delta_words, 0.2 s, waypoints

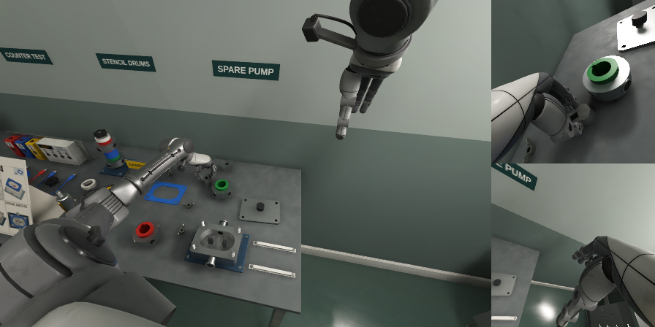R 202 211 381, 0 100 0, 52 0 85, 104, tips 9 -10 133, 25 112 135, 7 113 135, -11 113 131. L -181 689 679, 0 100 0, -88 0 -47, 22, tips 15 -31 134, 26 -69 135, 7 -69 135, -11 -44 65. Base. Head 31 41. Camera 719, 0 66 75, 100 0 0

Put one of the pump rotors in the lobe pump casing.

R right 0 tipaway 0 L up 1 close 15t502474491i498513496m499511495r500499497 B500500500
